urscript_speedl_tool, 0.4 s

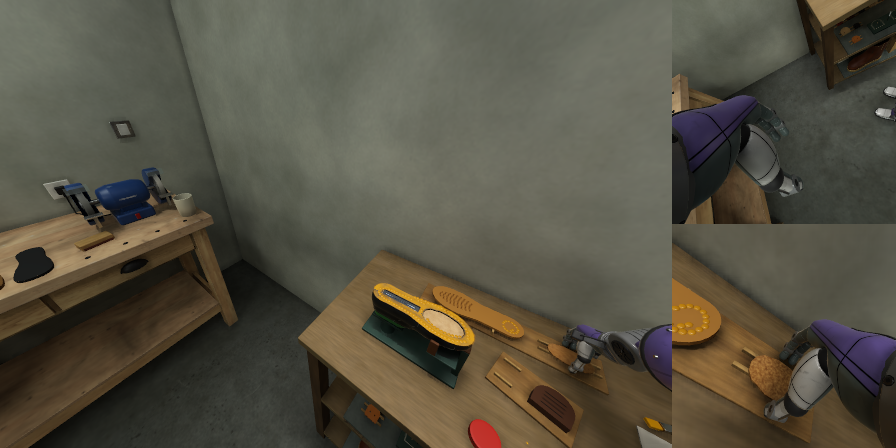R 637 619 330, 0 100 0, 60 0 80, 64, tips 15 7 124, 24 85 125, 6 87 125, -10 40 66. L -580 328 163, -19 90 -38, -40 -43 -81, 60, tips 15 -9 124, 24 -84 125, 7 -84 125, -10 -40 66. Base. Camera 647, 0 52 85, 100 0 0

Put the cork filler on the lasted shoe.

speedl(in_tool([0.000, -0.001, 0.007, 0.00, 0.00, 0.00]), a=5) # right
rq_move(119) # right
set_thumb([0.000, 0.011, 0.000]) # right
set_index([0.000, -0.017, 0.000]) # right
set_middle([0.000, -0.015, 0.000]) # right
set_ring([0.000, 0.000, 0.000]) # right
speedl(in_tool([0.000, 0.000, 0.000, 0.00, 0.00, 0.00]), a=5) # left
rq_move(95) # left
set_thumb([0.000, 0.000, 0.000]) # left
set_index([0.000, 0.000, 0.000]) # left
set_middle([0.000, 0.000, 0.000]) # left
set_ring([0.000, 0.000, 0.000]) # left
set_base([0.000, 0.000, 0.000])
